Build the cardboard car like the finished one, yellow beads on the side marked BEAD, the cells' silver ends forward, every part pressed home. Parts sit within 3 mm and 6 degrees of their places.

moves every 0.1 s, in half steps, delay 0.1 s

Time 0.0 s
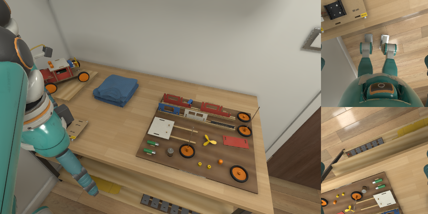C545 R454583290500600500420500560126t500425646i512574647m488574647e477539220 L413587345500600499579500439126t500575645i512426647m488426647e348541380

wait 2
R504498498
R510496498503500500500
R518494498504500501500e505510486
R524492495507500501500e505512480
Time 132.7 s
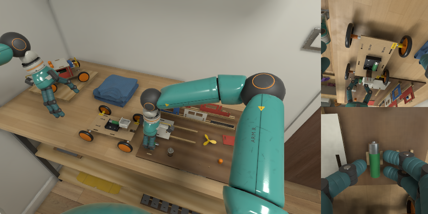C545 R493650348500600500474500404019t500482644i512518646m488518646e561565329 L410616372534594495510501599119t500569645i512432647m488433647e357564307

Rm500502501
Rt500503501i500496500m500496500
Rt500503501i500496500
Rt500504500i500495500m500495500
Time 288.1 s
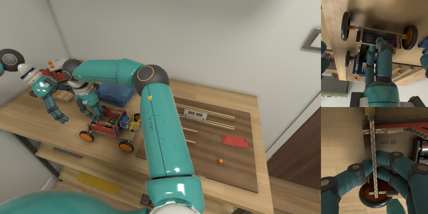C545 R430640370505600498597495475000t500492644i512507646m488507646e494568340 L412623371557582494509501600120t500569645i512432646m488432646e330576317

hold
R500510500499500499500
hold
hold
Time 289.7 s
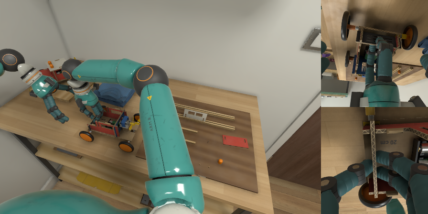C545 R430640370505600497597494475000t500492644i512507646m488507646e494568340 L412623371557582494509501600120t500569645i512432646m488432646e330576317

hold
hold
hold
hold
hold
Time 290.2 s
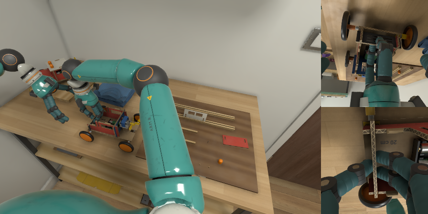C545 R430640370505600497597494475000t500492644i512507646m488507646e494568340 L412623371557582494509501600120t500569645i512432646m488432646e330576317

hold
hold
hold
hold
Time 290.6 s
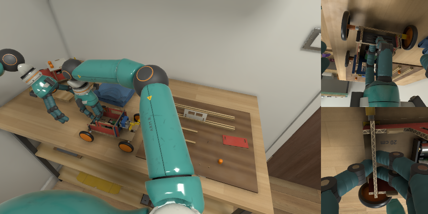C545 R430640370505600497597494475000t500492644i512507646m488507646e494568340 L412623371557582494509501600120t500569645i512432646m488432646e330576317

hold
hold
hold
hold
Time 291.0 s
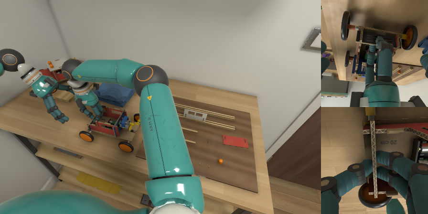C545 R430640370505600497597494475000t500492644i512507646m488507646e494568340 L412623371557582494509501600120t500569645i512432646m488432646e330576317

hold
hold
hold
hold
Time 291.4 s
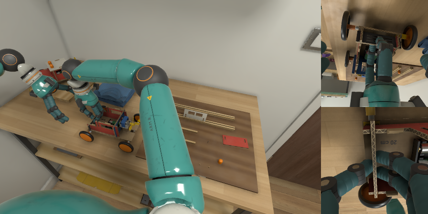C545 R430640370505600497597494475000t500492644i512507646m488507646e494568340 L412623371557582494509501600120t500569645i512432646m488432646e330576317

hold
hold
hold
hold
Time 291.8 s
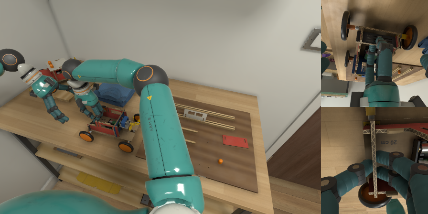C545 R430640370505600497597494475000t500492644i512507646m488507646e494568340 L412623371557582494509501600120t500569645i512432646m488432646e330576317

hold
hold
hold
hold
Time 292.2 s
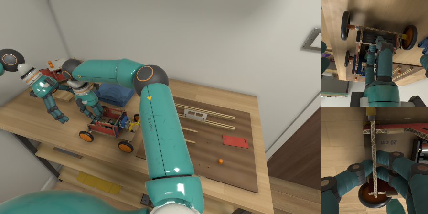C545 R430640370505600497597494475000t500492644i512507646m488507646e494568340 L412623371557582494509501600120t500569645i512432646m488432646e330576317

hold
hold
hold
hold
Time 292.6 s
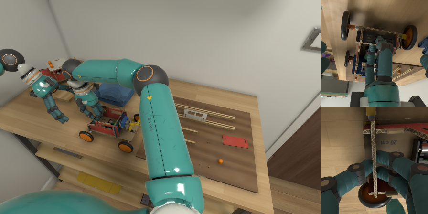C545 R430640370505600497597494475000t500492644i512507646m488507646e494568340 L412623371557582494509501600120t500569645i512432646m488432646e330576317

hold
hold
hold
Rt500513494i500487494
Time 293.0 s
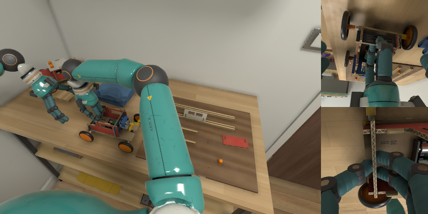C545 R430640370505600497597494475000t500492644i512507646m488507646e494568340 L412623371557582494509501600120t500569645i512432646m488432646e330576317

hold
hold
hold
hold
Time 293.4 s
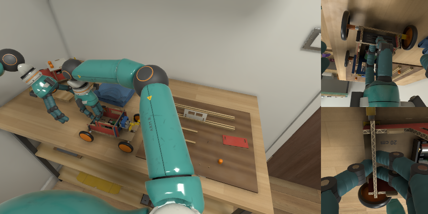C545 R430640370505600497597494475000t500492644i512507646m488507646e494568340 L412623371557582494509501600120t500569645i512432646m488432646e330576317

hold
hold
hold
hold
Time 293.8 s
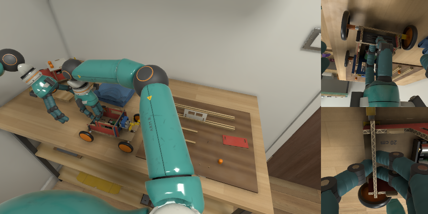C545 R430640370505600497597494475000t500492644i512507646m488507646e494568340 L412623371557582494509501600120t500569645i512432646m488432646e330576317

hold
hold
hold
hold
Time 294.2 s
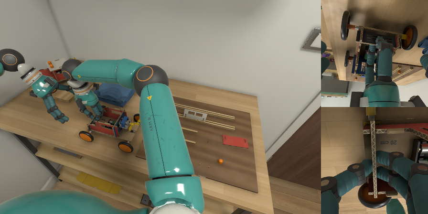C545 R430640370505600497597494475000t500492644i512507646m488507646e494568340 L412623371557582494509501600120t500569645i512432646m488432646e330576317

R503504500
R503502500t500510496i500491496m500490496
R500502500t500503499i500497499m500497499
R500502500t500499500i500501500m500501500
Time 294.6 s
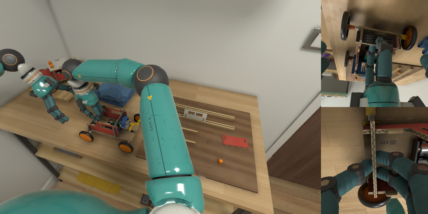C545 R430640370505600497597494475000t500491645i512507646m488507646e494568340 L412623371557582494509501600120t500569645i512432646m488432646e330576317

Rt500498500i500502500m500502500
Rt500497500i500503500m500503500
Rt500496500i500504500m500504500
Rt500495500i500505500m500506500
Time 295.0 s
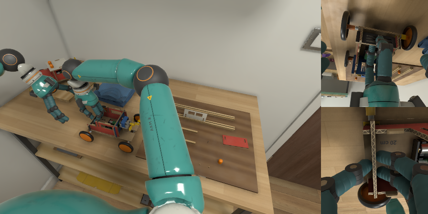C545 R430640370505600497597494475005t500488645i512510646m488510646e494568340 L412623371557582494509501600120t500569645i512432646m488432646e330576317

Rt500497500i500505500
Rt500498500
hold
hold
hold
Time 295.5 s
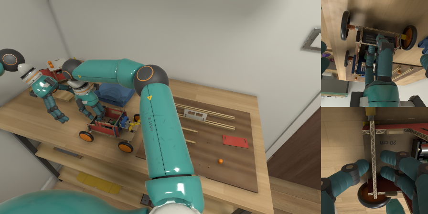C545 R430640370505600497597494475014t500484645i512515646m488515646e494568340 L412623371557582494509501600120t500569645i512432646m488432646e330576317

R500496500
R500478500
R500462500
R500472500
R500490500
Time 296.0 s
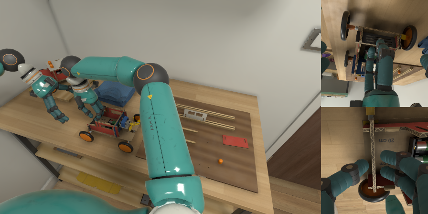C545 R430636370505600497597494475014t500484645i512515646m488515646e494566340 L412623371557582494509501600120t500569645i512432646m488432646e330576317

hold
hold
Rt500497501i500503501m500504501
Rt500483506i500517505m500517505
Rt500466506i500538505m500538505
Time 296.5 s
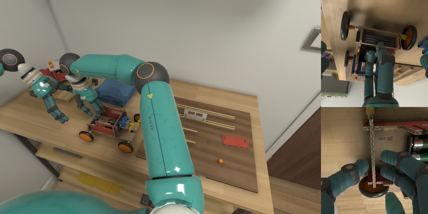C545 R430635370506600497597494475016t500483645i512516646m488516646e494565340 L412623371557582494509501600120t500569645i512432646m488432646e330576317

Rt500452500i500546500m500546500
Rt500458495i500541495m500541495
hold
hold
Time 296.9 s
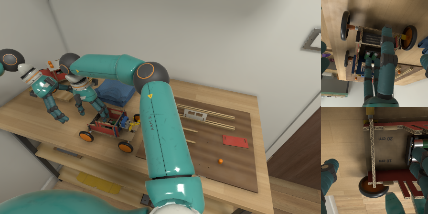C545 R430635370506600497597494475109t500436649i512562650m488562650e494565340 L412623371557582494509501600120t500569645i512432646m488432646e330576317

hold
hold
R532460497500508500500t500508500i500492500m500492500
R566424493500516500500t500512500i500488500m500488500
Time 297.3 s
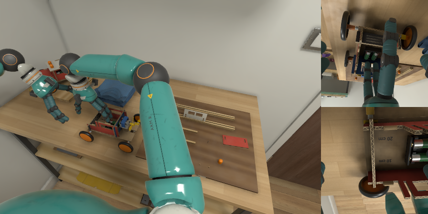C545 R430635370506600497597494475126t500425646i512573647m488573647e494565340 L412623371557582494509501600120t500569645i512432646m488432646e330576317

R589416490501522501500t500511500i500489500m500489500e584438483
R596432488500526500500t500508499i500490499m500489499
R604450488500528500500t500506500i500489500m500489500
R613470487500530500500t500506500i500489500m500489500
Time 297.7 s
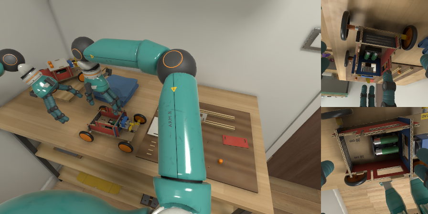C545 R448619368505600497592495460103t500439646i512559647m488559647e511554336 L412623371557582494509501600120t500569645i512432646m488432646e330576317

R618486487500532500500t500506500i500488500m500488499
R620494486500532500500t500507500i500488496m500488495e603488459
R618500487500532500500t500508500i500488491m500488490
R618500487500532500500t500509499i500494493m500494493
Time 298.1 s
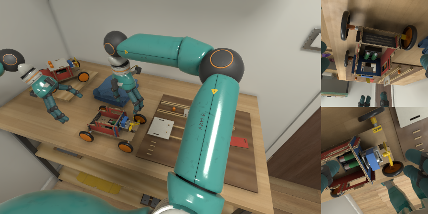C545 R473615365503600497580495440081t500446646i512544646m488543645e535550329 L412623371557582494509501600120t500569645i512432646m488432646e330576317

R618500487500530500500t500509496i500496493m500497494
R620500486501530499500t500509492
R618500487501532499500t500508492e578512439
R618500487500532500500t500504502i500497499m500497499e571514435
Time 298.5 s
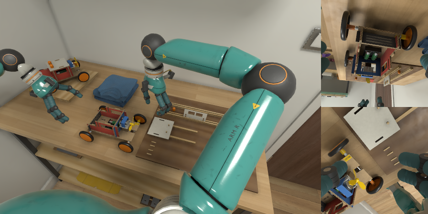C545 R498614362502600497564496423061t500458642i512536637m488536636e556552317 L412623371557582494509501600120t500569645i512432646m488432646e330576317

R618500487500532500500t500498503i500501500m500501500e565520435
R620502486500532500500t500501495i500501500m500501500e560526435
R618500487500532500500t500505496i500498500m500498500e554526436
R618500487500532500500t500501496i500501500m500501500
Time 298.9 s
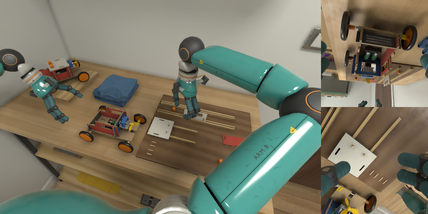C545 R524614360501600498543498410057t500461640i512535636m488536636e571557302 L412623371557582494509501600120t500569645i512432646m488432646e330576317

R618500487501530499500t500500497i500501500m500501500
R618502487501530499500t500499498m500501500
R618506487500532500500
R616516487500532500500
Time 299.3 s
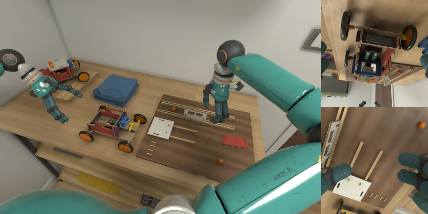C545 R550614357500600498521498402055t500463635i512536636m488536636e580563289 L412623371557582494509501600120t500569645i512432646m488432646e330576317

R609540489501528499500
R597562489501526499500
R580584490501522499500
R565598492501518499500
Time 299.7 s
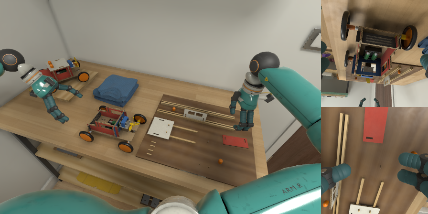C545 R574622355500600499499499400056t500463635i512536636m488536636e584569281 L412623371557582494509501600120t500569645i512432646m488432646e330576317

R556604495500514500500
R551598495500512500500
R531562496501508499500
hold
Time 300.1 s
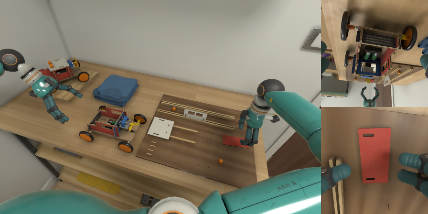C545 R586644353499600499487498401056t500463635i512536636m488536636e585572280 L412623371557582494509501600120t500569645i512432646m488432646e330576317

hold
hold
R500500500
hold
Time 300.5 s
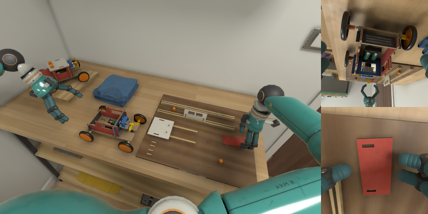C545 R588647353500600499486499401056t500463635i512536636m488536636e585572280 L412623371557582494509501600120t500569645i512432646m488432646e330576317

R500510500t500500499
R500526500500502500500
R500532500
R500526500
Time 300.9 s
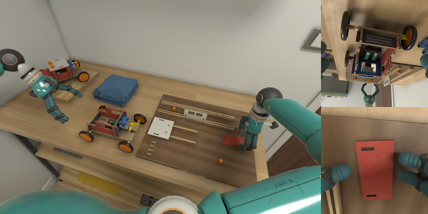C545 R588650353500600499485499401056t500463634i512536636m488536636e585572280 L412623371557582494509501600120t500569645i512432646m488432646e330576317

R499518499t500505495i500495495m500495495
R499512499
R500508500i500495496m500496496
R500506500i500496499m500496499
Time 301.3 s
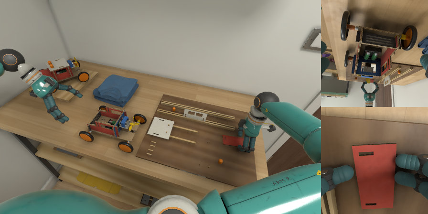C545 R588654353500600499485499401047t500468630i512531631m488531631e585573281 L412623371557582494509501600120t500569645i512432646m488432646e330576317

R500504500t500501500i500496500m500496500
Rt500502500i500500499m500497500
Rt500503501i500501500m500501500
Rt500504500i500499500m500499500
hold
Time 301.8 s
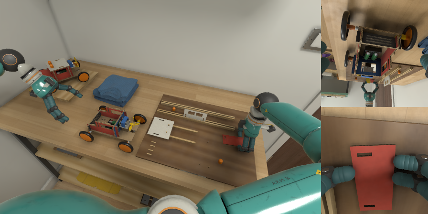C545 R588654353500600499485499401043t500469630i512529631m488529631e585573282 L412623371557582494509501600120t500569645i512432646m488432646e330576317

Rt500504499i500496499m500495499
hold
R501488499 L482500502
R501464499m500496499 L448500506
R500430500 L442500506
R499398501 L468500503
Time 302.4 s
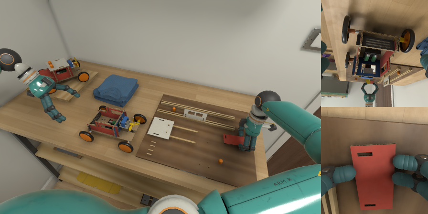C545 R588651353500600499485499401042t500469630i512528630m488528631e585572281 L407623372557582494509501600120t500569645i512432646m488432646e329576315

R496384502 L493500499
R489382500500504500500
R465394503500512500500 L500500500
R429414505499522499500
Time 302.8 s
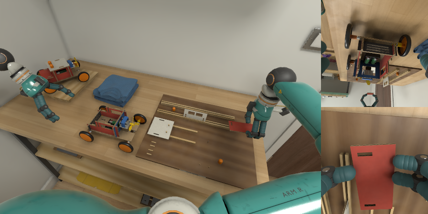C545 R587627353500600500484500401042t500469630i512528630m488528631e585571278 L403623372557582494509501600120t500569645i512432646m488432646e327577313

R398444509499528499500
R384474510499534501500
R380494512499536501500e486482533
R379500510499538501500e482478540
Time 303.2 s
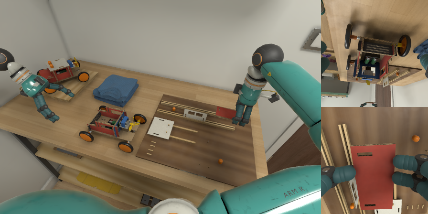C545 R567614354501600500464500407042t500469630i512528630m488528631e583568282 L403623372557582494509501600120t500569645i512432646m488432646e327577313

R376498510500538500500e478476545
R377502509500538500500
R379502510501538501500
R379500510500538503500
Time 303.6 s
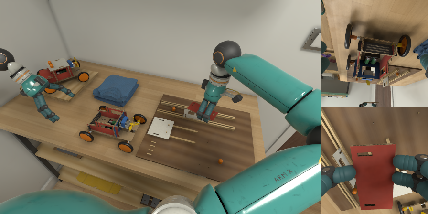C545 R541614356501600500440501420042t500469630i512528630m488528631e578563292 L403623372557582494509501600120t500569645i512432646m488432646e327577313

R379498510499538501500e450470566
R376500510499538501500e442466566
R376500510501538501500
R379500510501538501500
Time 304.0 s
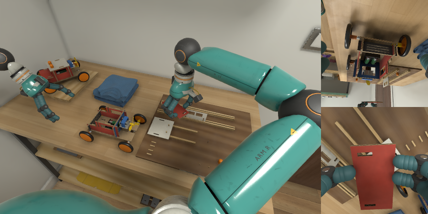C545 R514614358501600499420500440042t500469630i512528630m488528631e568557307 L403623372557582494509501600120t500569645i512432646m488432646e327577313

R379498510501538501500
R379500510500538500500e412472557
R379500510499538501500e406474552
R376500510500538503500e401478545
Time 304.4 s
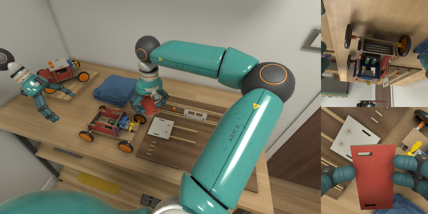C545 R488614360501600499407501464042t500469630i512528630m488528631e550551321 L403623372557582494509501600120t500569645i512432646m488432646e327576313

R377500509501538501500
R379500510500538500500t500505498i500498500
R379500510501538501500
R379502510501536501500
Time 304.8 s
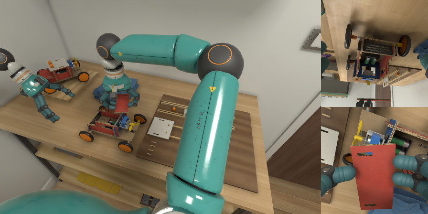C545 R461614362501600499400501492042t500469630i512528630m488528631e527547330 L403623372557582494509501600120t500569645i512432646m488432646e327577313

R383514509501536501500
R391538508500534500500e390516510
R420570507500524500500e407512501
R461600504501512501500e441512499
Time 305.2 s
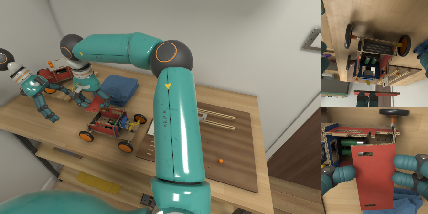C545 R436618364501600499402501519042t500470630i512529631m488529631e502549333 L403623372557582494509501600120t500569645i512432646m488432646e327576313

R490588502e473514502
R501546501e496508502
hold
hold
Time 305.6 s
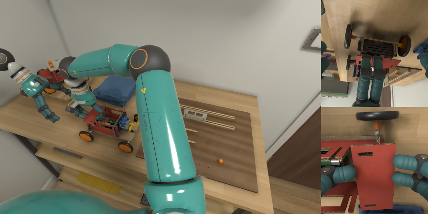C545 R430635364501600499403501525042t500470630i512529631m488529631e494552334 L403623372557582494509501600120t500569645i512432646m488432646e327577313

hold
R507508498500502503500e503488494
R513516495502504504500e507480490
R510516495502502504500e505488494
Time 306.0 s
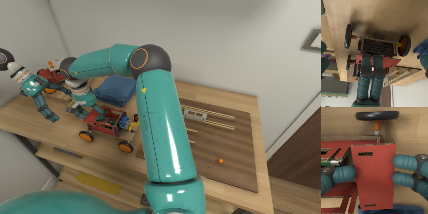C545 R431636364500600499403500525042t500470630i512529631m488529631e494551333 L403623372557582494509501600120t500569645i512432646m488432646e327577313

R504512498
R500508500
hold
hold
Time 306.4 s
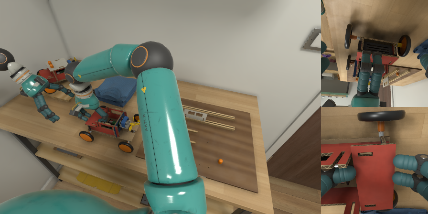C545 R432638364498600500404498526042t500470630i512529631m488529631e495549333 L403623372557582494509501600120t500569645i512432646m488432646e327577313

hold
hold
Rt500503498m500497499
Rt500501500i500499500m500499500
Rt500499500i500501500m500501500
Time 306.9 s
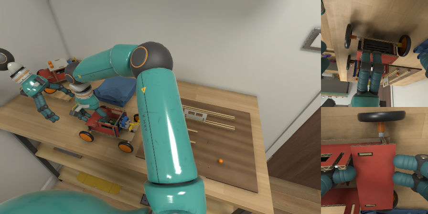C545 R432638364498600499404498526042t500470630i512529631m488529631e495549333 L403623372557582494509501600120t500569645i512432646m488432646e327577313

Rt500498500i500502500m500502500
Rt500496501i500504501m500504500
Rt500493506i500510510m500511510
Rt500491511i500507510m500511512
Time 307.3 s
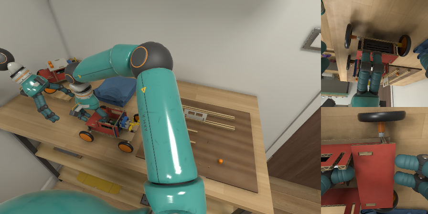C545 R432638364498600499404498526048t500467630i512532632m488531632e495549333 L403623372557582494509501600120t500569645i512432646m488432646e327577313

Ri500507508
Rt500497505m500502503
Ri500502502
hold
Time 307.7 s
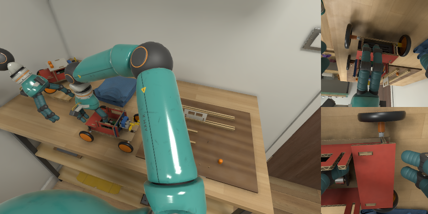C545 R432638364498600499404498526065t500459641i512541642m488542643e495549333 L403623372557582494509501600120t500569645i512432646m488432646e327577313

hold
R500496500t500499500
R499484501
R496472504500500497500
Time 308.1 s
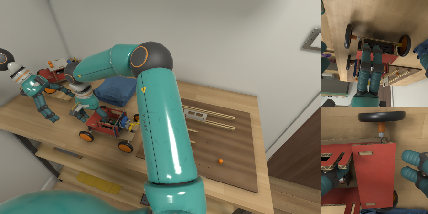C545 R432638364498600499404498526066t500458641i512541643m488542643e495549333 L403623372557582494509501600120t500569645i512432646m488432646e327577313

R486480515498500493500
R477496522495500487500
R473506526495500485500
R473508526497500486500
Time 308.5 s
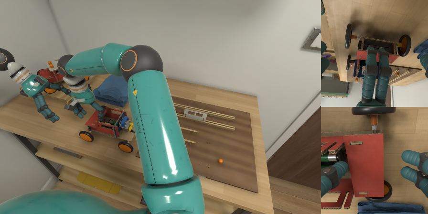C545 R429635367505600497404505526066t500458642i512541643m488542643e489551332 L403623372557582494509501600120t500569645i512432646m488432646e327577313

R473506526497500486500
R475506524497500486500
R484504515
hold
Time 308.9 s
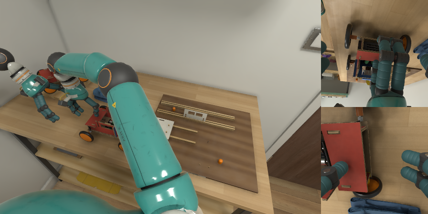C545 R423636373515599494405516526066t500458642i512541643m488542643e475562332 L403623372557582494509501600120t500569645i512432646m488432646e327577313

hold
hold
R497512500
R496524502
